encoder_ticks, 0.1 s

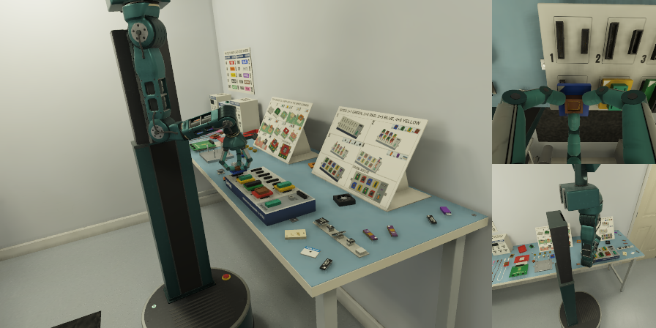R joints -51 -8 113 41 -104 95, 178 234 76, 1 1 -100, 84 -55 0, 29, tips 0 -23 136, 20 12 136, -19 11 136. Torso joints 833. Base. Camera 1310 -232 509, -87 38 -32, 44 89 -11
1467,1955,3333,2519,861,3128,29,0,-23,136,20,12,136,-19,11,136,833,0,0,2048

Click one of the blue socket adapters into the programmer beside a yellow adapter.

1466,1953,3322,2515,870,3117,25,0,-22,135,19,9,135,-19,9,136,833,0,0,2048
